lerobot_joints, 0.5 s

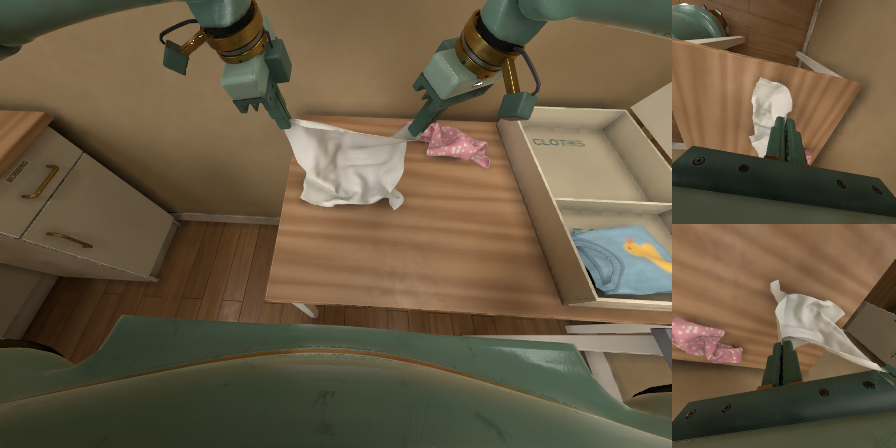R joints 113 43 -92 112 124 -91 62, 495 -120 191, 14 25 -96, -58 81 13, 2. L joints 109 39 -86 111 125 -101 14, 496 113 195, 15 -18 -97, 99 1 15, 2. Torso joints 247. Base. Head 3 64. Camera 167 3 460, 44 3 -90, 6 -100 0
{"right_j1.pos": 112.9, "right_j2.pos": 42.5, "right_j3.pos": -91.5, "right_j4.pos": 112.0, "right_j5.pos": 124.0, "right_j6.pos": -90.7, "right_j7.pos": 62.2, "right_grip.pos": 2, "left_j1.pos": 109.3, "left_j2.pos": 38.7, "left_j3.pos": -85.8, "left_j4.pos": 110.8, "left_j5.pos": 124.7, "left_j6.pos": -101.1, "left_j7.pos": 14.0, "left_grip.pos": 2, "t1.pos": 247.3, "forward.pos": 0.0, "left.pos": 0.0, "turn_left.pos": 0.0, "pan.pos": 3.3, "tilt.pos": 63.6}

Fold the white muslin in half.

{"right_j1.pos": 107.1, "right_j2.pos": 39.9, "right_j3.pos": -91.8, "right_j4.pos": 104.4, "right_j5.pos": 119.5, "right_j6.pos": -88.2, "right_j7.pos": 56.1, "right_grip.pos": 0, "left_j1.pos": 103.5, "left_j2.pos": 36.4, "left_j3.pos": -85.8, "left_j4.pos": 103.6, "left_j5.pos": 118.9, "left_j6.pos": -98.7, "left_j7.pos": 7.6, "left_grip.pos": 3, "t1.pos": 247.3, "forward.pos": 0.1, "left.pos": 0.2, "turn_left.pos": 0.0, "pan.pos": 3.3, "tilt.pos": 63.6}
